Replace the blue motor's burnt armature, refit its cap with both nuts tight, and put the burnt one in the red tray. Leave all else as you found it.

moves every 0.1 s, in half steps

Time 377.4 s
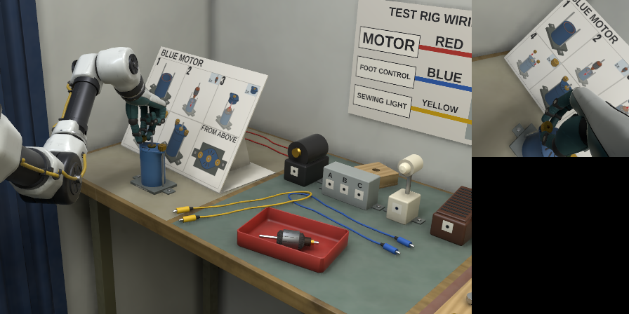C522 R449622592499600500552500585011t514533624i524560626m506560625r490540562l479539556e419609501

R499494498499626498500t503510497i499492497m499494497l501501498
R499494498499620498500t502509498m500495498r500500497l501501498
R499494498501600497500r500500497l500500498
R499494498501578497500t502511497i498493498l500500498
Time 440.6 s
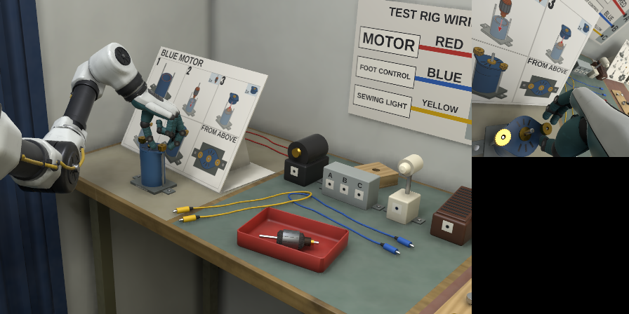C522 R462622580500600500599500516025t514526624i524566625m506566625r490541561l478540555e418605504

R498496497500476500500t501502500r500500502l500500502
R498496497500442500500r500500503
R498496497500414500500r500500502
R499494498502406499500r500500502l501500502
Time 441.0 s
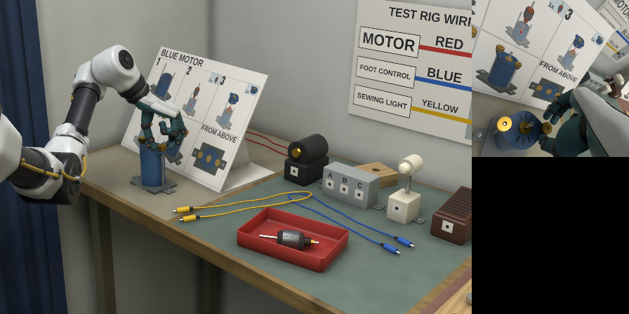C522 R462623580500600500593501537023t515528624i523566625m506566625r490541563l478540557e420611500

R499496498502404499500r500500502
R499496498500406500500
R497496499500428500500l500500501
R497494499500462500500r500499501
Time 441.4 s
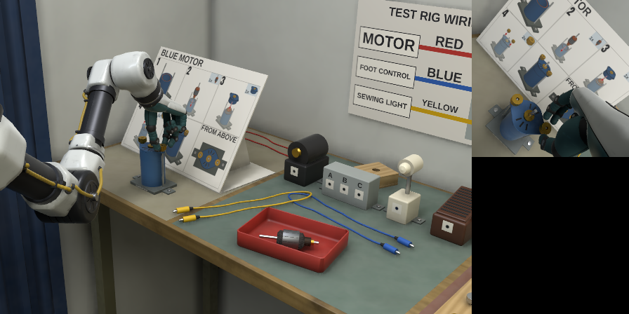C522 R462622580500600500550500587023t515528624i523566625m506566625r490541565l479540559e428616495

hold
R496496498t500501500i500498500m500498500l501499501
Rt500504500i500495500m500496500
hold
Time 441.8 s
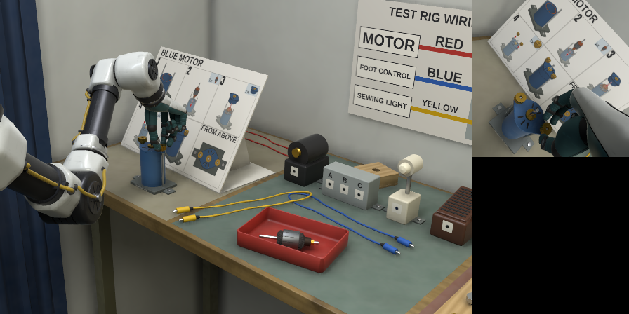C522 R462622580500600500546500589020t515529624i523564625m506564625r490540566l479539560e429616494

Ri500495500m500496500
Rt500498500i500495500m500496500
Ri500495500m500496500
Ri500500499m500496500
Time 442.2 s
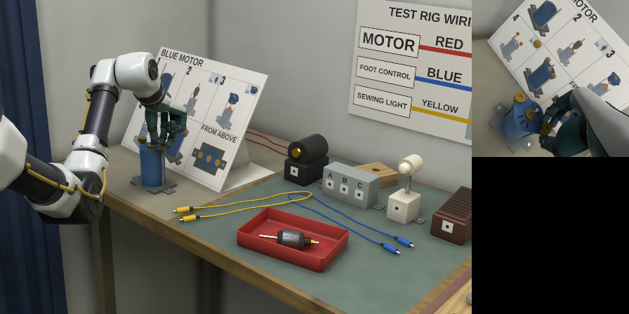C522 R462622580500600500546500589015t515529624i524560626m506560625r490540566l479539560e429616494

Ri500501499m500495500
Rt501509498i499494498m500497498r500500499l500500499
Rt502521494i498488497m500492496r500500497l500500498
Rt502525492i498486496m499490494l501500497
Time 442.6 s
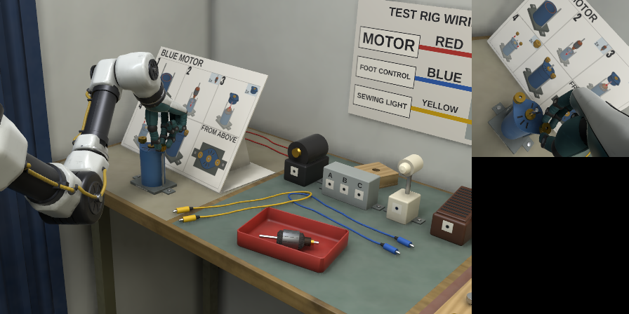C522 R462622580500600500546500589012t515531624i524559625m506558625r490540565l479539559e429616494

R498496497500524500500t502522492r500500497
R499496498500558500500i497486495r500500497l501501497
R499496498500584500500
R497496499500592500500r500500497l500500498
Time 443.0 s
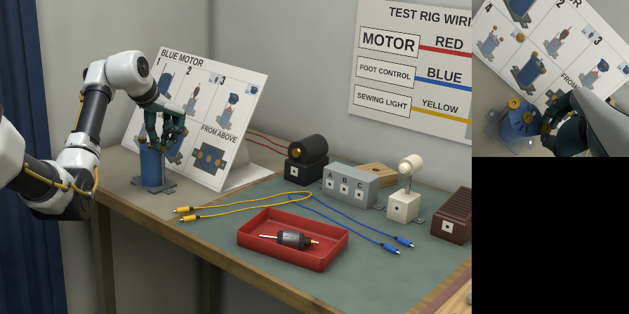C522 R462622580499600500565501576010t514532624i524558626m505557624r490540562l479539556e424614497

R497496499501570497500t505521493r500500497l500500498
R498496497501538497500t508523491i497486494m501489495l500500498
Rt511527490i497485494m500487494r500501497l500501498
Rt512530488i497484493m500485493l500501498
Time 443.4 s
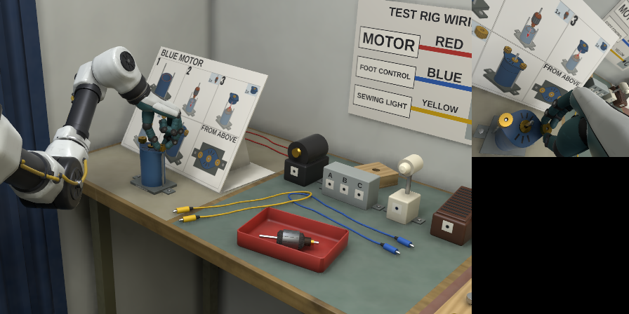C522 R462622580500600500589500546009t509533623i524556625m506558625r490540559l479540553e419611500

Rt512530487
Rt508520493i497489495m500490495
Rt501504499i498498499m500497499r500500501l500500501
Rt499498500i499502500m499501500
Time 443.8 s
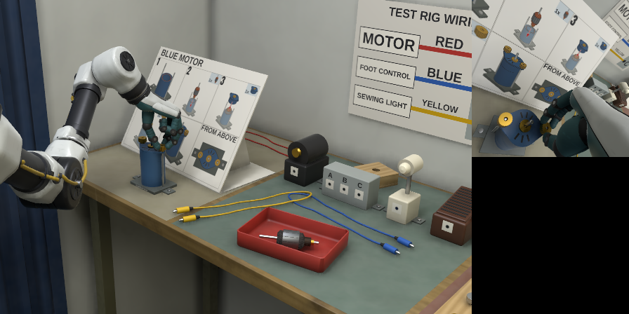C522 R462622579500600500589500546009t510533623i526556625m506558625r490541557l478540552e419611500

Rt500496500i500504500m500504500
Rt501493500i500508500m500507500r500500501l500499501
Rt504490501i499513500m500511500r500500503l500500502
Rt504494501i498510500m500508500r500500504l500500503
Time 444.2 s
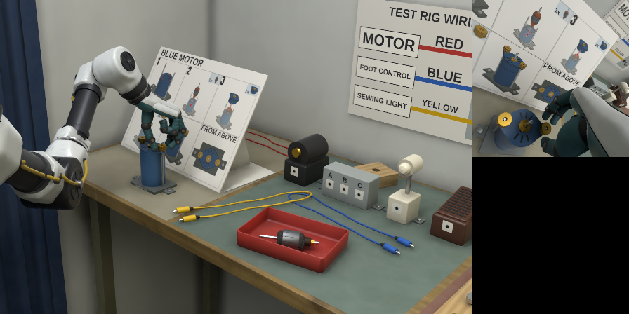C522 R462622579500600500589500545028t511524624i525567625m506567625r490540560l478540554e420611500

Rt504498501i499505500m500504500l501500503
Rl500500502
Rr500500502l500500502
R497492499t501493500i500508500m501508500r500500502
R497480499t501490500i500510500m501510500r500500502l500500502
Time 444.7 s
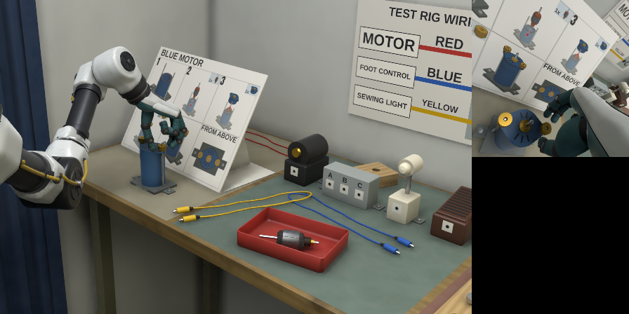C522 R462622580500600500589500545033t514523625i524571625m506571625r490540563l478540557e419611500

R499464498r500500502
R498446497m500504500r500500502l501500501
R492432491500496500500t500494500i499505500m500506500l501499501
R473416474500478500500i499505500
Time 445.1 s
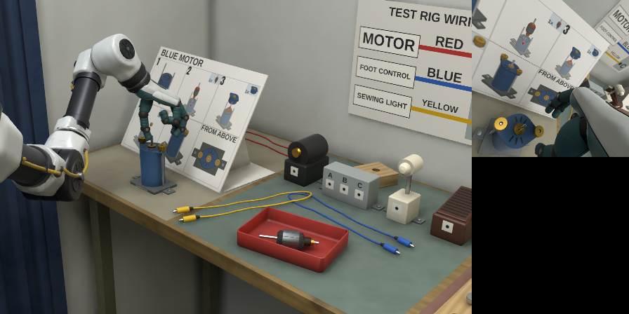C522 R462614579500600500589500546051t515514625i524580625m507580625r490540566l479540559e420608502

R455408455500462500500
R443404443500452500500t500498500i500502500
R447414446498456501500
R466446467498472501500
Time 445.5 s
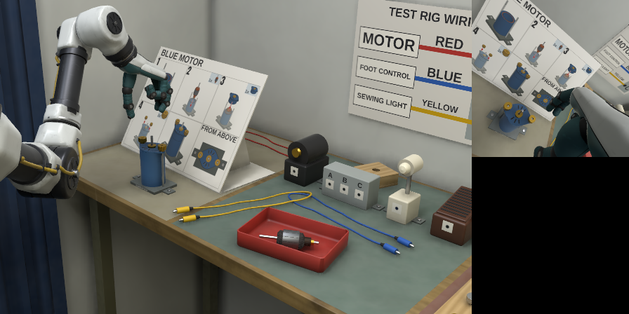C522 R453597570500600501574499568059t515510625i523584625m507584625r490540566l479539559e417607503

hold
R496496498
hold
hold
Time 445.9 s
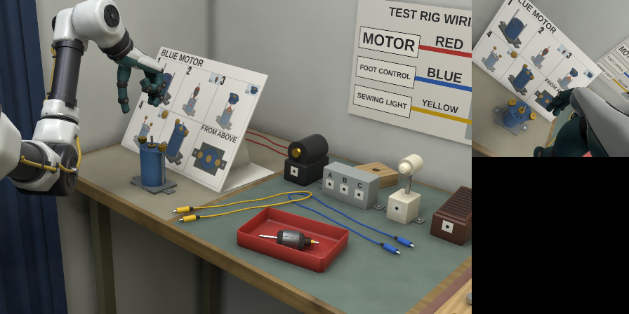C522 R452595569500600500570500571059t515509625i523584625m507584625r490540566l479539559e417606504

hold
hold
hold
hold
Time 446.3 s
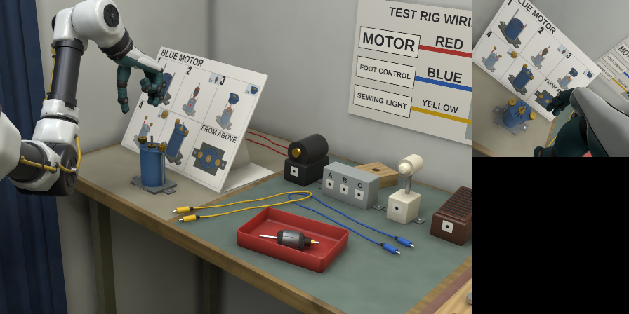C522 R452595569500600500570500571059t515509625i523584625m507584625r490540566l479539559e417606504

hold
hold
hold
hold
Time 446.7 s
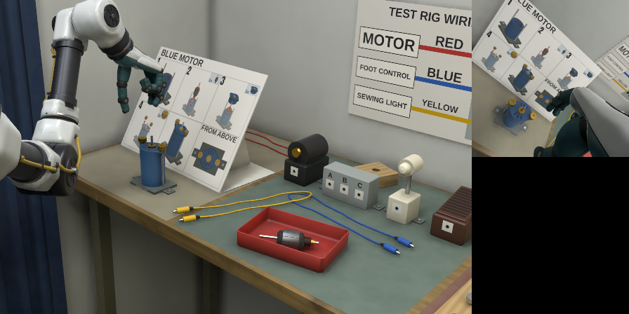C522 R452595569500600500570500571059t515509625i523584625m507584625r490540566l479539559e417606504

done
